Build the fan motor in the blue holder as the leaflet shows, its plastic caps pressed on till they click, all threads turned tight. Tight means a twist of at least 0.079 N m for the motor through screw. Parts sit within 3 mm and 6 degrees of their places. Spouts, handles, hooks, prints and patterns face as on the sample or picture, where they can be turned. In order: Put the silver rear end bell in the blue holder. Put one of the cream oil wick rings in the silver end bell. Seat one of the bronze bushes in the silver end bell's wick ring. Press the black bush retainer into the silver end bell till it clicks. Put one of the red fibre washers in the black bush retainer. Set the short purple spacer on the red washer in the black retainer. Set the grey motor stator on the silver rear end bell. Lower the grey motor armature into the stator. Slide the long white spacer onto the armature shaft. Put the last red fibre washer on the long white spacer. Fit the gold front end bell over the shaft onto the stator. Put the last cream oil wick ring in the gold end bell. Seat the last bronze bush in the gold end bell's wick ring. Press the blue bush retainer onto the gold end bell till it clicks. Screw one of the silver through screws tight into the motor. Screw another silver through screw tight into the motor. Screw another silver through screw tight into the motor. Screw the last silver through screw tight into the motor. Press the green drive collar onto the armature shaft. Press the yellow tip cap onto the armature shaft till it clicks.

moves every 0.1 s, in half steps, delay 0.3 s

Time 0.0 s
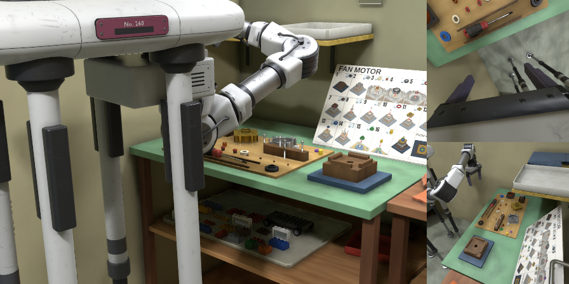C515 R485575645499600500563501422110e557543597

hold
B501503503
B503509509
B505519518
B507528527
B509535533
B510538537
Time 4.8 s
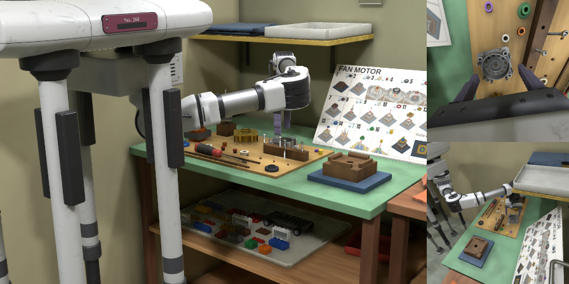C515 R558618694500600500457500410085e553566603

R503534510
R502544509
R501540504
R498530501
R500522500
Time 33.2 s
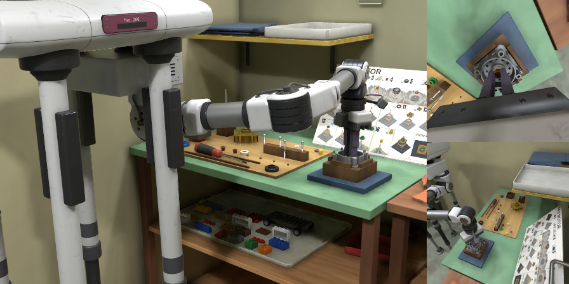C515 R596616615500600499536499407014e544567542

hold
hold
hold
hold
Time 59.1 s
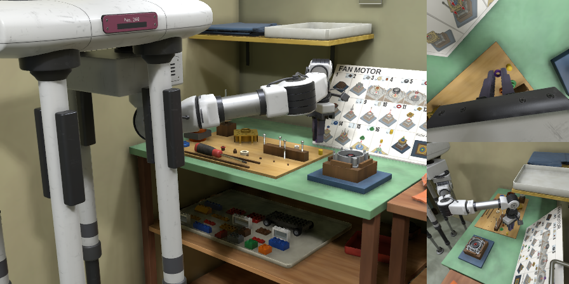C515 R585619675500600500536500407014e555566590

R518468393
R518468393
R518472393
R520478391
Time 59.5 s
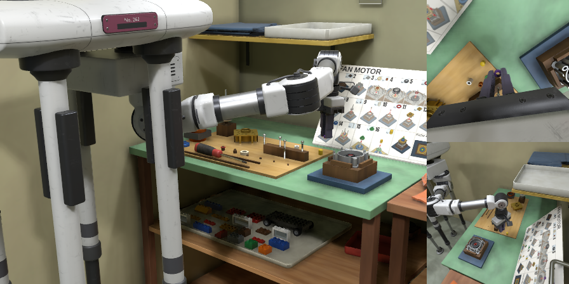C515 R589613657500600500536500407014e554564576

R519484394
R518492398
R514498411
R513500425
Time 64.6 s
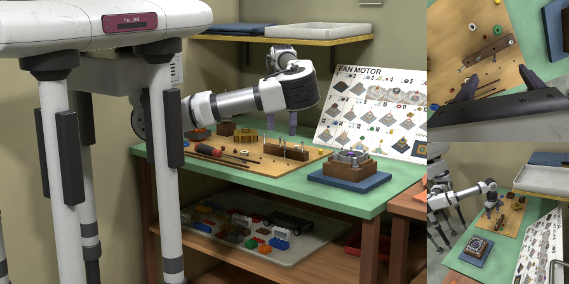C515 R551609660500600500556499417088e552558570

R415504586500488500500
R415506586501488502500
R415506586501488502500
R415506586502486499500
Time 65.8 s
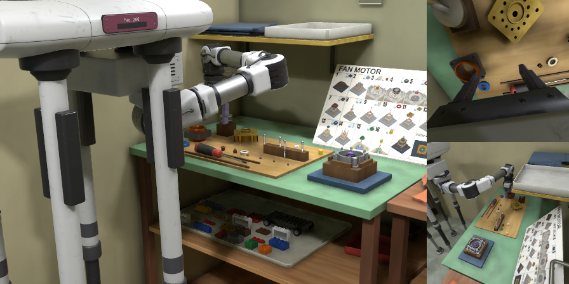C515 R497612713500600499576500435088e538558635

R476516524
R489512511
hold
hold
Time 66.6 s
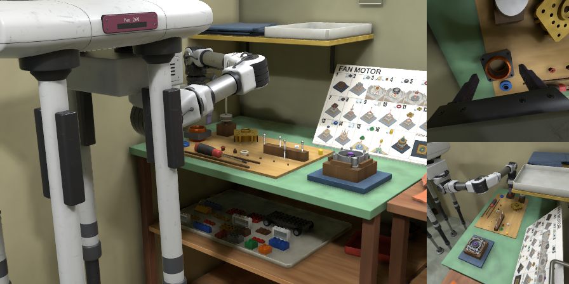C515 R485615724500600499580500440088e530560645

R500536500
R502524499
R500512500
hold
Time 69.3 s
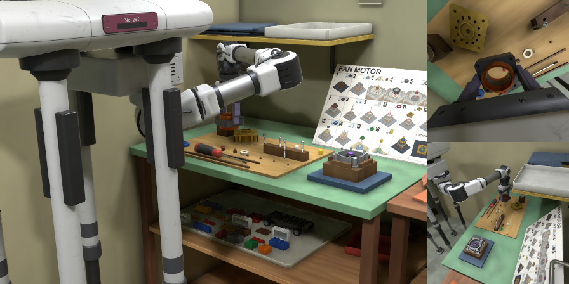C515 R516608694500600500544501410075e549554609

R585490417500538500500
R583492418498536501500
R584490415498536501500
R584490415500538500500e486492413
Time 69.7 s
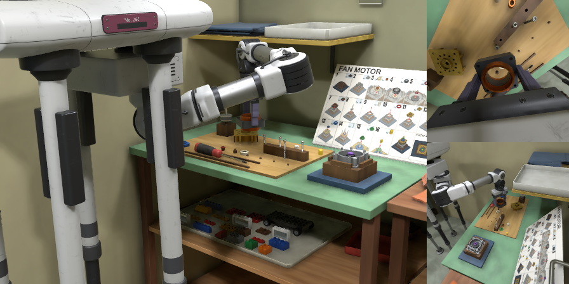C515 R532606677500600501520501402075e552553588

R584490415499538498500e482492418
R582490417499536498500e480494425
R583492418500536500500e480500432
R585490417500538500500e478498436
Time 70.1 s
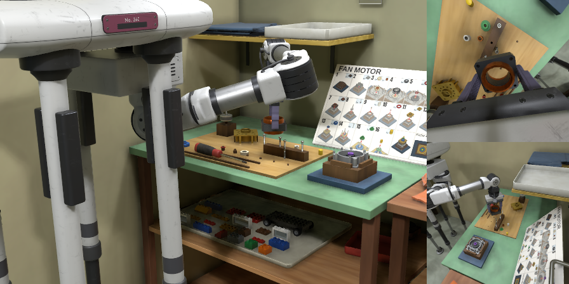C515 R550605661499600500494500400075e551552570

R584490415500538500500
R582492417500536500500
R582494417500536500500
R580496421500536500500
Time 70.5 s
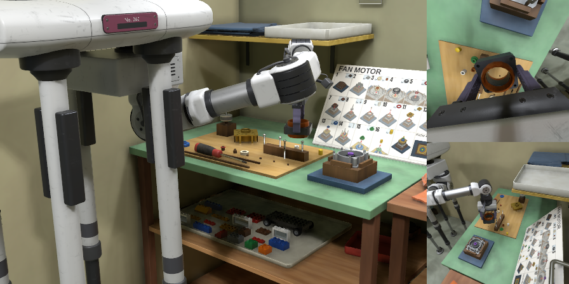C515 R566604644500600500469500405075e547552556

R577496423499534498500
R567496433499530498500
R556498444499524498500
R539506462500516500500
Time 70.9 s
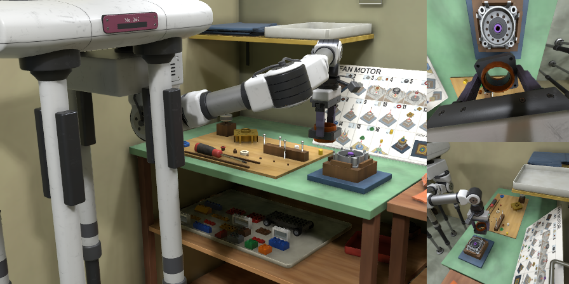C515 R585603626499600501443500418075e542553545

R523512477500508500500
R510510490
hold
hold
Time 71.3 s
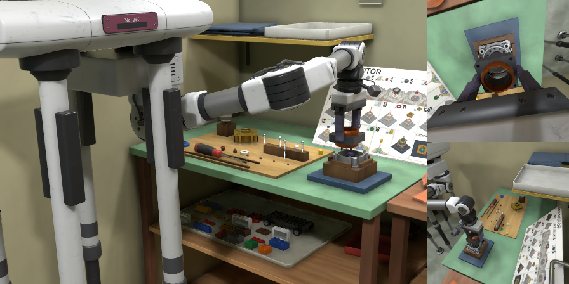C515 R595604616500600500432500427075e542554543

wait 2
R500496500
R500500500
R502504499
R502508499
R500506497
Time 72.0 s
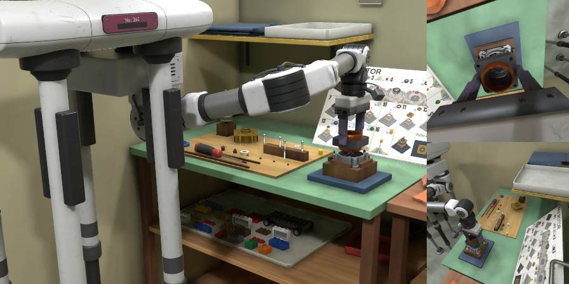C515 R596606615500600500431500427075e542555543

R500508497
R500508500
R500508500
R500508500
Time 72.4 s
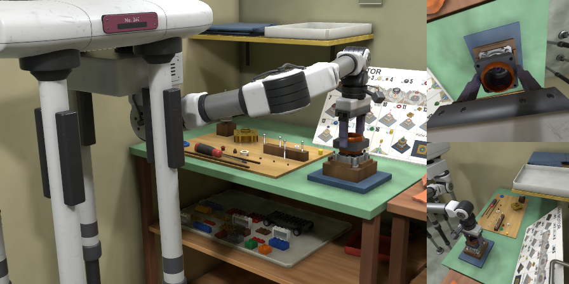C515 R597608615500600500431500427075e542556542

R499508498
R500508500
R500508500
R500508500
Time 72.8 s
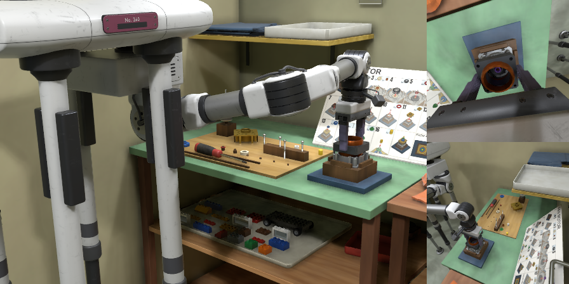C515 R597610615500600500431500427075e542557542

hold
R500496500
R500496500
hold
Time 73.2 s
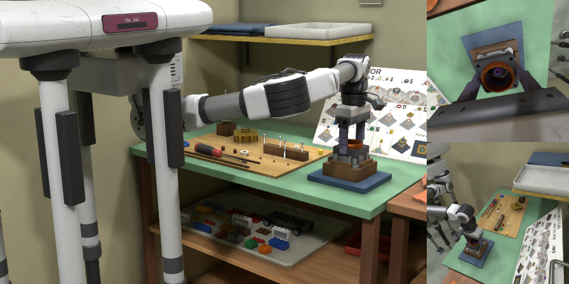C515 R597612615500600500431500427075e542558542

hold
hold
hold
R500500500500500500510
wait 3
R500494500
R499476498
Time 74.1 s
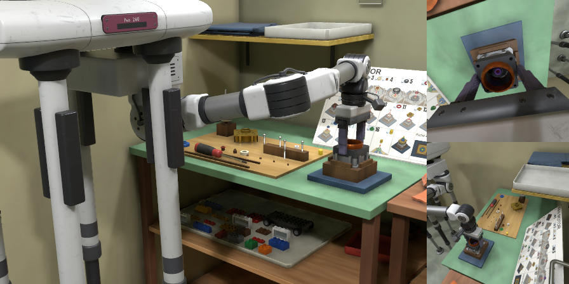C515 R597612615500600500431500427085e542558542

R495456506500498500460
R479446529499490498460
R463450556498482497460
R445464580495472494500
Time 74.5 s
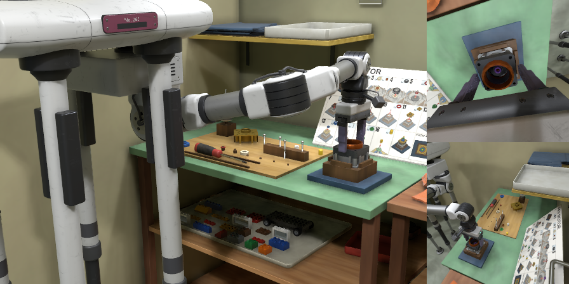C515 R597609614500600500431500427085e542557542

R440476592495468494460
R434482598495464494460
R433484600495464494466
R433484600497462492500
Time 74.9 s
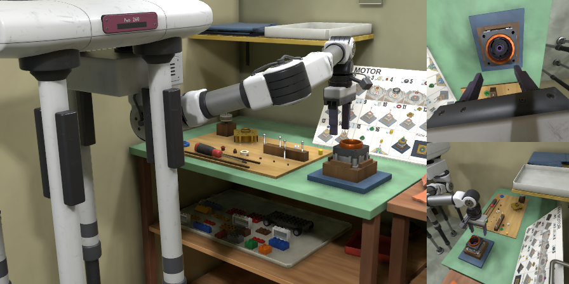C515 R588600626503600498442500418061e543552547

R434484601498462491500
R436484600498464491500
R434484601498464491500
R434484601498464491500
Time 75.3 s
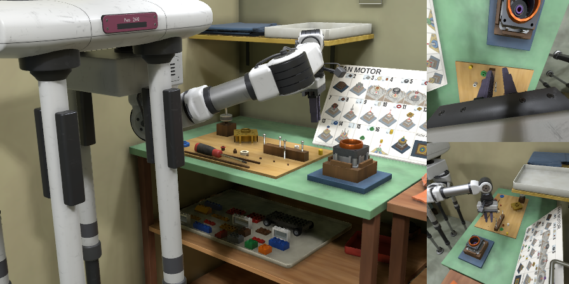C515 R574596649510599497468500405020e547547562

R434482601500462493500
R434484601500464493500
R434484601501464492500
R434484601501464492500
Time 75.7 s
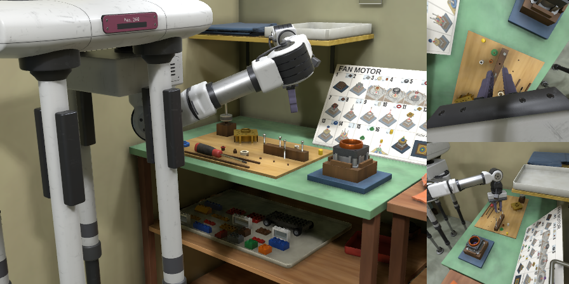C515 R560593669516599499493500400020e549544579

R435482603503462490500
R435482603503462490500e489510594
R434484604503462490500e488522595
R432484602502464493500e480518596
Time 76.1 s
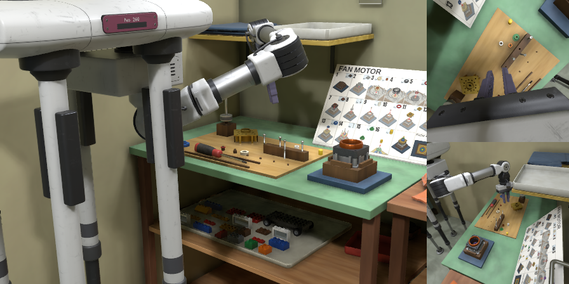C515 R548590686521598503515500401020e548542593

R432484602504464492500
R432484602505464494500
R432486602507464492500
R434488601507464492500
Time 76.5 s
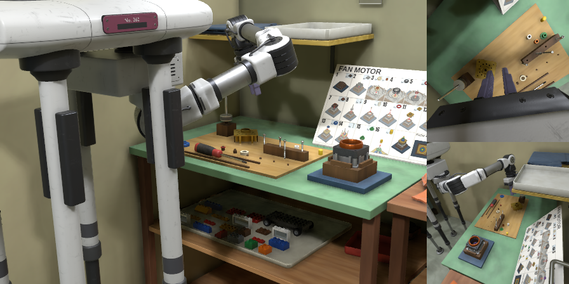C515 R535587707525596510540499408020e545544612

R438490596507466492500
R445494586505470494500
R455498570505476496500
R468506550503484498500
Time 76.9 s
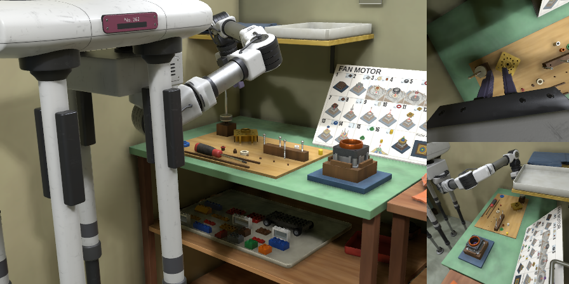C515 R521584727526594520561500421020e537544629

R479512531502492499500
R489510516
R496504505
hold
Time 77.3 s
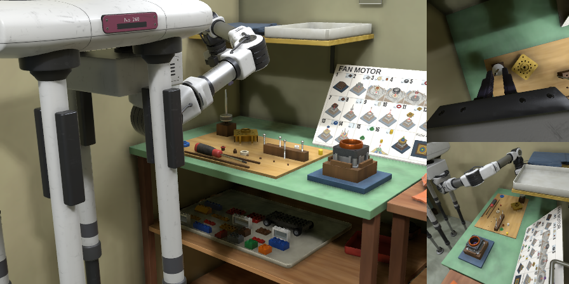C515 R513584740526593526572500431020e529545640

hold
R500502500
R503520500
R504542499
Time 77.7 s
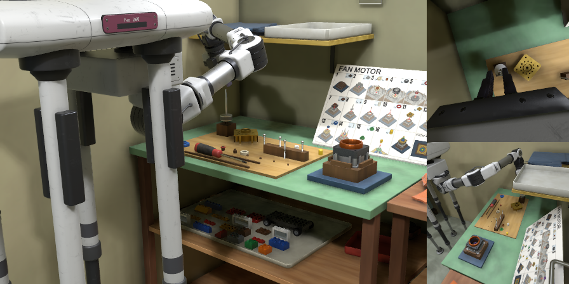C515 R512585741526593526572500431020e528546642

R504562499
R500568500
R498562501
R500552500
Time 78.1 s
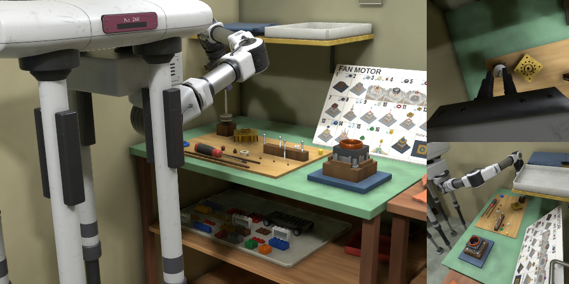C515 R513592741526593526572500431020e530549641

R502538499
R500526500
R500514500
hold
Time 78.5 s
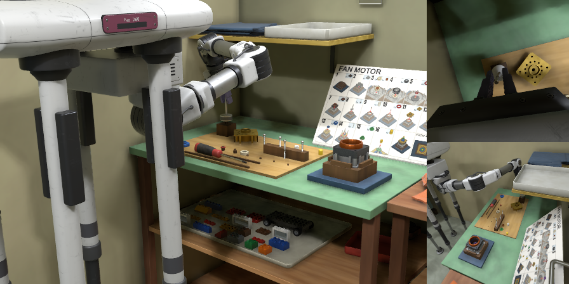C515 R513603741525593526572500431020e532554642

hold
R500498500500500500480
hold
R500500500
hold
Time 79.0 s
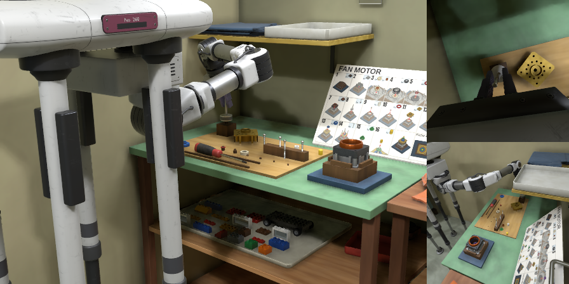C515 R513605741525593526572500431020e532555642

hold
hold
R500498500
R500482500
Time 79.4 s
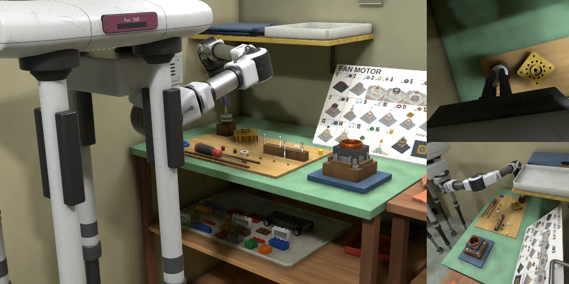C515 R513605741525593527572500431008e532555642

R500462500
R502430499
R504410492
R522416463502502499500
R545442430502506499500
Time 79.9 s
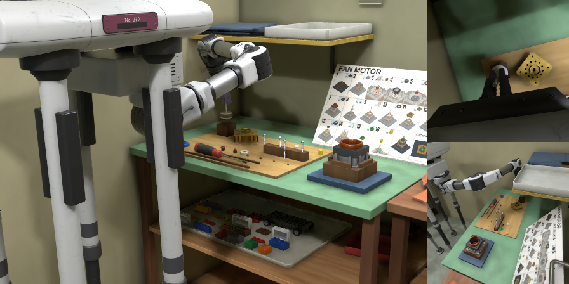C515 R513601741525593526572500431008e532553642

R562468407502508499500
R566480402500510500500e554492406
R566484399500510500500
R568486398500510500500
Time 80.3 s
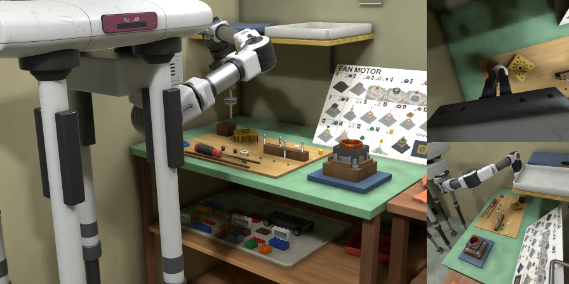C515 R519587733526593526571500429008e534546635

R568486398500510500500
R566486399498512501500
R566486399498512501500
R568486398499510498500
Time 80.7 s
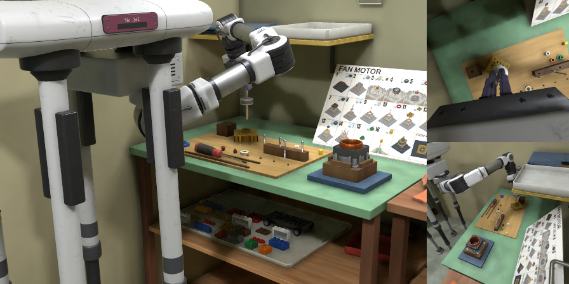C515 R532584713528593525566500425008e543544616

R566486396500510500500
R565486397500510500500
R566484399500510500500
R566484399500510500500
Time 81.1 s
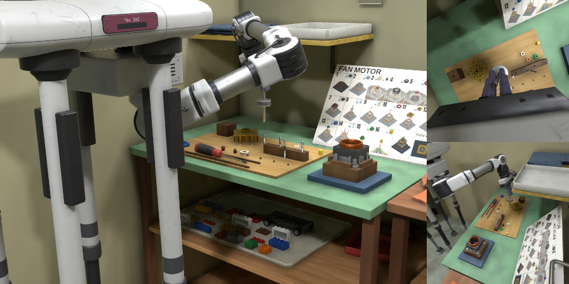C515 R545582693530593522560500420008e548544595

R566484399500512500500
R564486400500512500500
R564486400500510500500
R564484400500510500500
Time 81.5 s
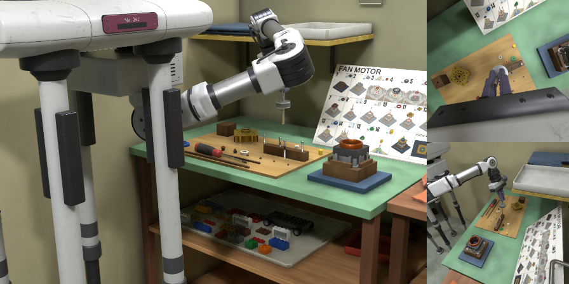C515 R560579670531593520554500416008e548546570

R566484399499510498500
R566484399499510498500
R566486399500510500500
R564486400500510500500
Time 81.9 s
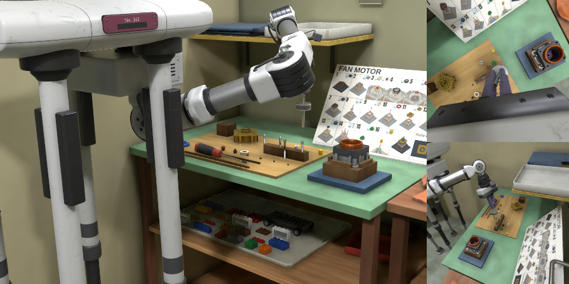C515 R572577653532593518548500412008e546548557

R562492404500510500500
R559496409500510500500
R552500420500510500500
R543504431500508500500
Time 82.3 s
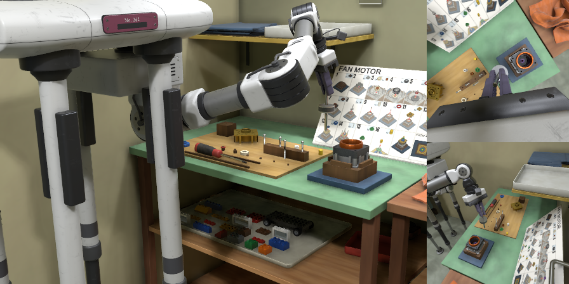C515 R585575633534593516542500409008e541551543

R529512452
R518516471
R507512487
hold
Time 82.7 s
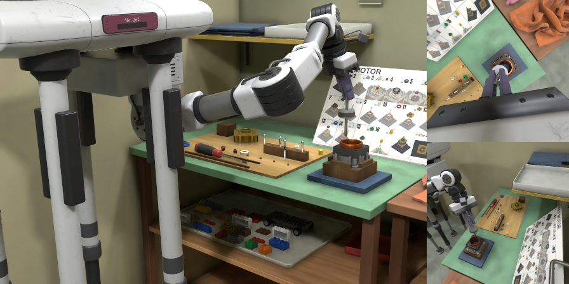C515 R596576616534593514537500407008e536555534

hold
hold
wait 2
R501500502
R502504503
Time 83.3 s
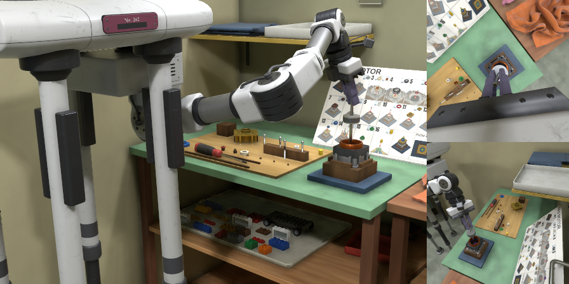C515 R597578615534593513537500407008e536556533

R504508505
R502508503
R501508502
R500508500
R499508498
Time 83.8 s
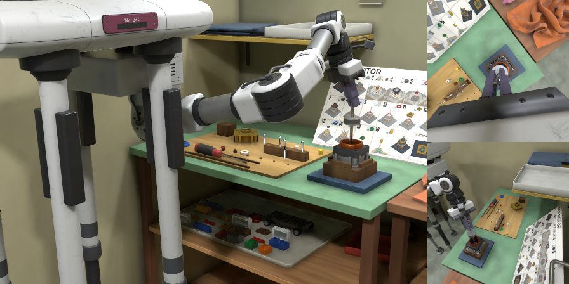C515 R598580616534593514537500407008e536557533

R499508498
R499508498
R500508500
R500510500
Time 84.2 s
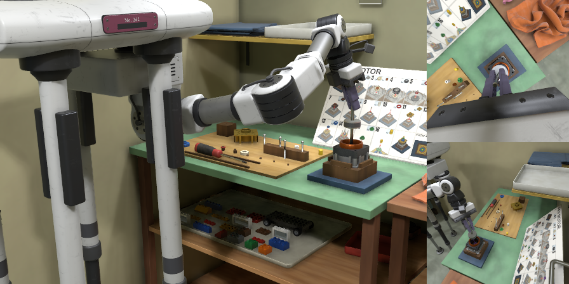C515 R598582616534593513537500407008e536558533

R500510500
R499508498
R497508500e503512500
R498508501
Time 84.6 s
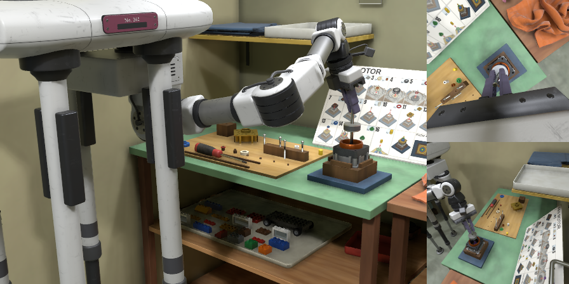C515 R598585616534593514537500407008e536559532

R498510501
R500508500
R499508498
R500508500
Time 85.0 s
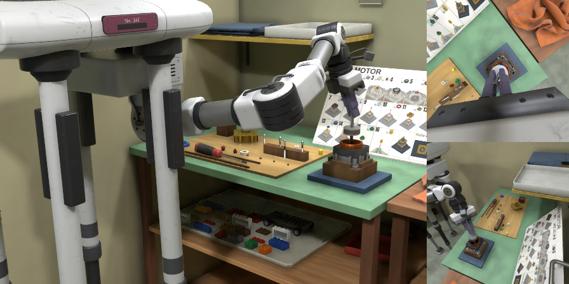C515 R598588616534593513537500407008e537562532

R499510498
R499508498
R499508498
R500508500
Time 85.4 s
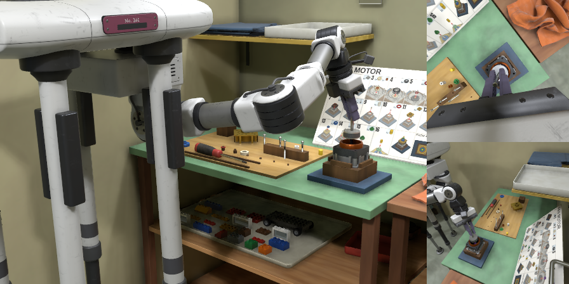C515 R598590616534593514537500407008e536563532

R500510500
R500510500
R497508500
R497508500
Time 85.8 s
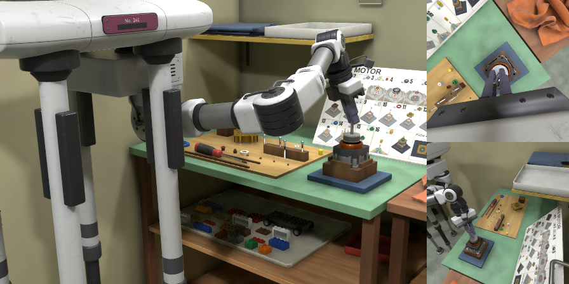C515 R598592616534593514537500407008e536564531

R499508498
R502510499
R500508500
R498508501
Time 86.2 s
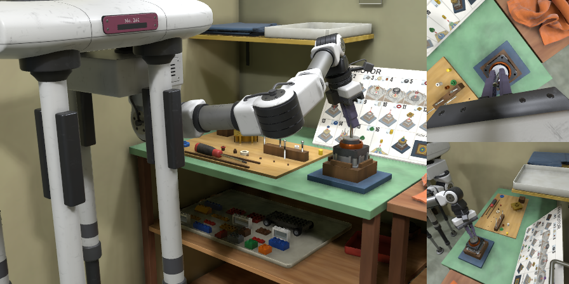C515 R598595616534593514537500407008e536565531

R499508498
R499510498
R499510498
R498508501
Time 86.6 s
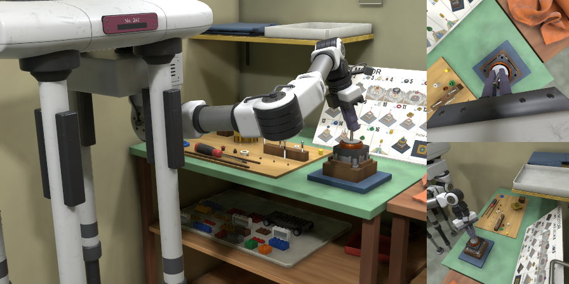C515 R598597616534593514537500407008e536566531

R500508500
R500508500
R500508500
R498504501
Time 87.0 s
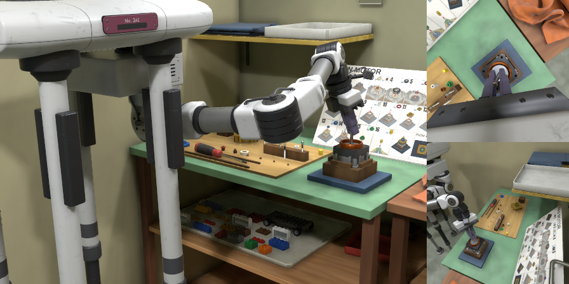C515 R598600616534593514537500407008e536568530

hold
hold
R500498500
hold
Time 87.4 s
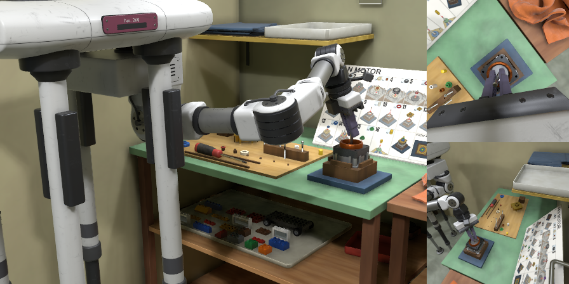C515 R598601616535593513537500407008e536568530

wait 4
R500500500500502500510
hold
hold
hold
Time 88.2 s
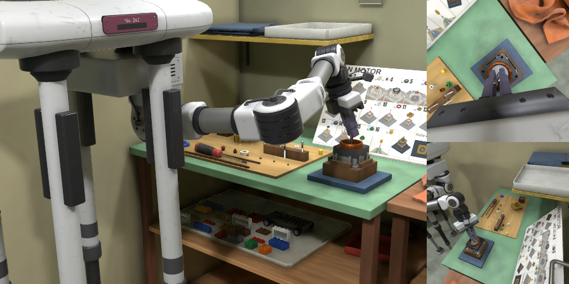C515 R598601616534593513536500407008e536568530

hold
hold
R500490500
R500470500
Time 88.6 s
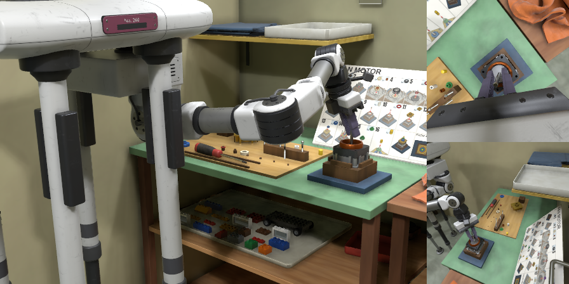C515 R598601616534593513536500407018e536568530

R500442500
R500414500
R496398505500500500510
R489394519501498502500
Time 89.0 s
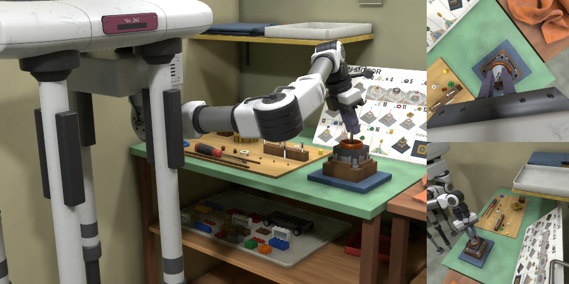C515 R598597616534593513536500407018e536567530

R480420543499498506500
R468470573496500511500
R459520595494500512500
R457554599493500513500
